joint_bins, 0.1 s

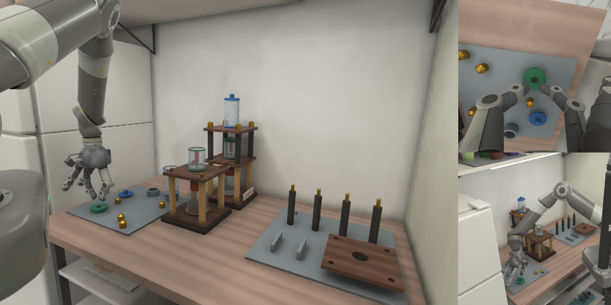R joints -44 52 32 94 -50 53 -44, 292 543 73, 0 0 -100, -53 85 0, 17, tips 0 -21 176, 30 125 157, 0 19 178, -30 125 157. Torso joints 801. Base. Camera 187 -419 417, 56 80 -21, 82 -57 2

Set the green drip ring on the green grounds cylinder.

128 129 127 128 128 127 129 86 128 121 128 128 128 128 128 135 128 128 128 128 128 128 128 128
